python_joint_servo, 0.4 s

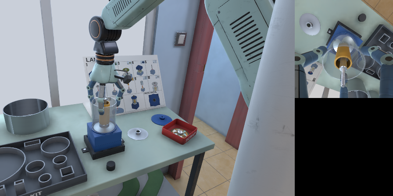R joints -19 28 92 -2 55 -74, 500 175 182, 0 0 -100, -7 100 0, 81, tips 0 -49 147, 42 24 147, -42 24 147. Torso joints 309. Camera -107 358 503, 79 -46 -41, -46 -88 10
arm.servo_j([-0.335, 0.492, 1.600, -0.031, 0.964, -1.288])
arm.gripper.move(0.081)
arm.move_thumb(0.000, -0.049, 0.147)
arm.move_index(0.042, 0.024, 0.147)
arm.move_middle(-0.042, 0.024, 0.147)
torso.move(0.309)

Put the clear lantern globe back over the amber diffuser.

arm.servo_j([-0.335, 0.492, 1.600, -0.029, 0.964, -1.290])
arm.gripper.move(0.095)
arm.move_thumb(0.000, -0.056, 0.147)
arm.move_index(0.049, 0.028, 0.147)
arm.move_middle(-0.049, 0.028, 0.147)
